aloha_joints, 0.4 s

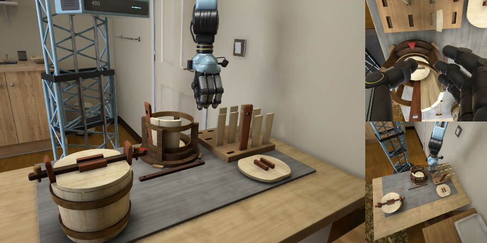R joints -35 62 -29 116 81 24 -32, 603 91 222, 3 -2 -100, 89 -46 4, 30, tips 0 -27 176, 30 37 178, 0 26 178, -30 36 178. Torso joints 865. Base. Camera 1130 -682 471, -59 73 -34, 77 63 3
[-0.614, 1.075, -0.507, 2.030, 1.420, 0.422, -0.564, 0.20, 0.000, -0.027, 0.176, 0.030, 0.037, 0.178, 0.000, 0.026, 0.178, -0.030, 0.036, 0.178, 0.865, 0.000, 0.000, 0.000]

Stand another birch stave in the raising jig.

[-0.804, 1.100, -0.525, 1.943, 1.316, 0.446, -0.336, 0.20, 0.000, -0.027, 0.176, 0.030, 0.037, 0.179, 0.000, 0.026, 0.178, -0.030, 0.037, 0.178, 0.864, 0.000, 0.000, 0.000]
